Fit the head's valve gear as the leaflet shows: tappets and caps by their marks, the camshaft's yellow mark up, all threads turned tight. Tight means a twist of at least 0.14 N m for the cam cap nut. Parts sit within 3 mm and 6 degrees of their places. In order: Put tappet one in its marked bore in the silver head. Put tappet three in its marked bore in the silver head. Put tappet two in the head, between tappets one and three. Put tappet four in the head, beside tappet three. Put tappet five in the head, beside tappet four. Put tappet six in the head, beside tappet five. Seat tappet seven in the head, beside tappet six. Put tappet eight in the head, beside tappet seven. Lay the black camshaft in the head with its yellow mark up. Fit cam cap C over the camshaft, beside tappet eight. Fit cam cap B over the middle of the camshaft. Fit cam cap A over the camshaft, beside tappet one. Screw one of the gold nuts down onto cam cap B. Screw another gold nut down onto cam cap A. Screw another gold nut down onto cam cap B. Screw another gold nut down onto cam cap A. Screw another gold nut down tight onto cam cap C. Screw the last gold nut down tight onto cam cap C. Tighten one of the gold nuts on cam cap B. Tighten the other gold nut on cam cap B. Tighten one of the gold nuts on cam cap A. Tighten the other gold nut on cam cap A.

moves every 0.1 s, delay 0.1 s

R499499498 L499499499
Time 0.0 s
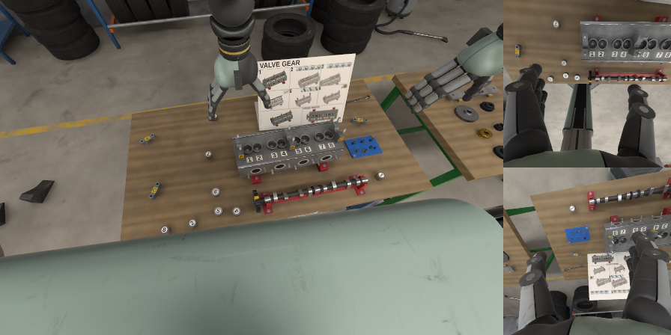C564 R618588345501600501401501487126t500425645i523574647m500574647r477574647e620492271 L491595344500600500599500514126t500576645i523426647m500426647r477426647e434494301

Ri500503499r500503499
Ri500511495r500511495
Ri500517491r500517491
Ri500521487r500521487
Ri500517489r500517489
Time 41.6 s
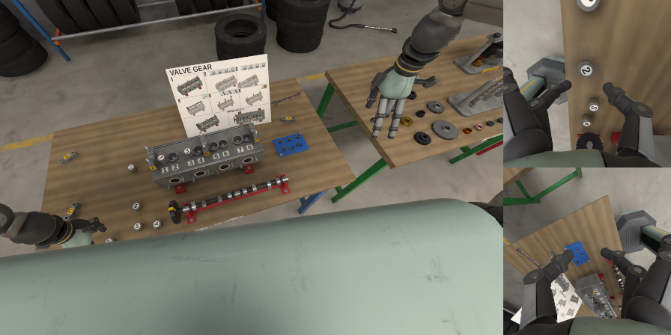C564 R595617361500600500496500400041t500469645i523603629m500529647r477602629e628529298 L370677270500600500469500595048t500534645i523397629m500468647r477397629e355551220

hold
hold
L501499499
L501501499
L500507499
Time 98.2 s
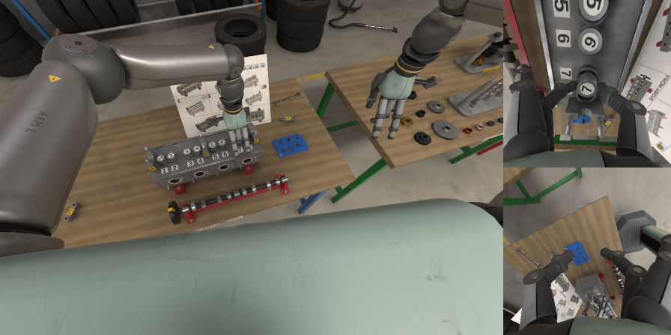C564 R595617360500600500496500400041t500469645i523602629m500529647r477602629e627529296 L484655364500600500469500595027t500523645i523413641m500478646r477422645e434552319

L499504499
L499504499
L500505498
L500506498t500493498m500512497r500501500e506502501
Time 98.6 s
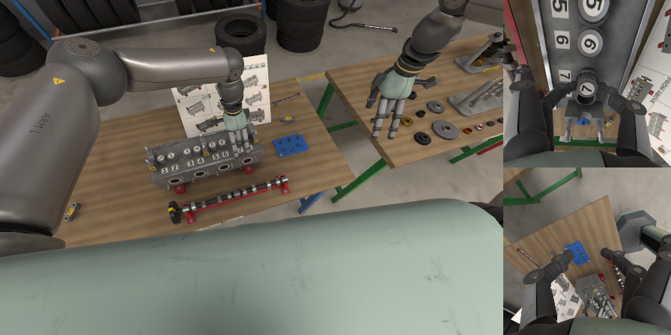C564 R595617360500600500496500400041t500469645i523602629m500529647r477602629e627529297 L484657364500600500469500595027t500523644i523413641m500479646r477422645e434553319

L501505499t500497499m500504499r500501500
Lt500501500i500499500m500499500r500499500
Lr500499500
Lt500501500
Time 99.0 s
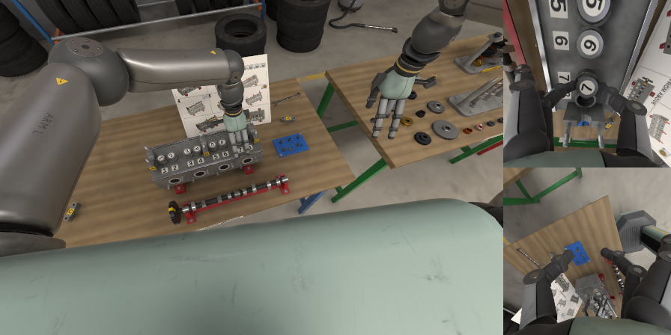C564 R595617360500600500496500400041t500469645i523603629m500529647r477602629e627529297 L484658364500600500469500595029t500524645i523413641m500477646r477422645e435553319

Lt500501500m500499500
Lt500503500i500501501m500497500
Lt500506500i500495497m500495500r500492496
Lt500506500i500490493r500486492
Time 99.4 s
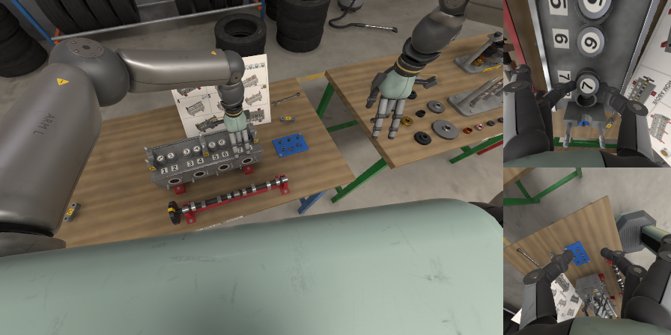C564 R595617360500600500496500400041t500469645i523603629m500529647r477602629e627529296 L484658364500600500469500595032t500526645i523413641m500476646r477421645e435553319

Lt500504500i500489492r500486492
Lt500501500r500488492
Li500493494r500490493
hold
